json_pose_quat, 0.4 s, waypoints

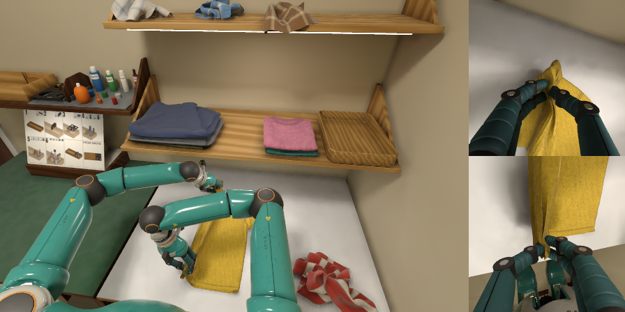R 339 18 867, -1 -26 -97, 0 -97 26, 0, tips 0 -11 145, 12 4 147, -12 4 146. L 686 -2 882, 53 -22 -82, 1 -96 26, 0, tips 0 11 146, 12 -6 148, -12 -6 147. Base. Camera -28 -193 1601, 79 11 -60, 14 -99 -1
{"right": {"position": [0.339, 0.018, 0.867], "rotation": [0.130, 0.992, -0.001, -0.004], "gripper": 0.000, "thumb": [0.000, -0.011, 0.145], "index": [0.012, 0.004, 0.147], "middle": [-0.012, 0.004, 0.146]}, "left": {"position": [0.686, -0.002, 0.882], "rotation": [0.126, 0.953, 0.043, 0.272], "gripper": 0.000, "thumb": [0.000, 0.011, 0.146], "index": [0.012, -0.006, 0.148], "middle": [-0.012, -0.006, 0.147]}, "base": [0.000, 0.000, 0.000]}

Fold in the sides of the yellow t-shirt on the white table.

{"right": {"position": [0.339, -0.003, 0.888], "rotation": [0.172, 0.985, -0.001, -0.003], "thumb": [0.000, 0.017, 0.129], "index": [0.012, -0.018, 0.135], "middle": [-0.012, -0.016, 0.135]}, "left": {"position": [0.687, -0.029, 0.910], "rotation": [0.178, 0.925, 0.066, 0.329], "thumb": [0.000, -0.020, 0.128], "index": [0.012, 0.021, 0.134], "middle": [-0.012, 0.018, 0.134]}}
